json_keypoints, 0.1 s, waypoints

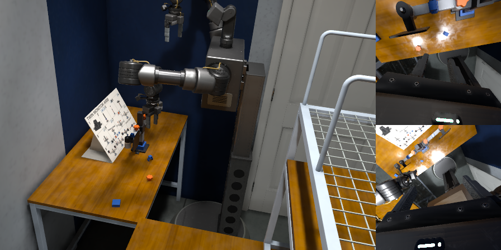R 329 -81 1481, 0 0 -100, -40 -92 0, 110. L 382 150 1073, 1 0 -100, -45 -89 0, 47. Base. Camera 34 1718 2013, 9 -86 -50, -99 -14 7
{"right": {"points": [329.2, -81.3, 1601.2, 355.5, -21.3, 1481.5, 303.1, -140.3, 1481.0]}, "left": {"points": [381.0, 150.0, 1192.6, 367.0, 120.0, 1072.5, 397.4, 179.8, 1072.7]}, "base": [0.0, 0.0, 0.000]}

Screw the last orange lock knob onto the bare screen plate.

{"right": {"points": [329.3, -80.6, 1601.6, 354.7, -20.6, 1481.7, 303.4, -140.1, 1481.6]}, "left": {"points": [370.8, 160.4, 1182.1, 362.4, 127.9, 1062.1, 379.5, 192.7, 1062.1]}, "base": [0.3, 0.0, 0.001]}
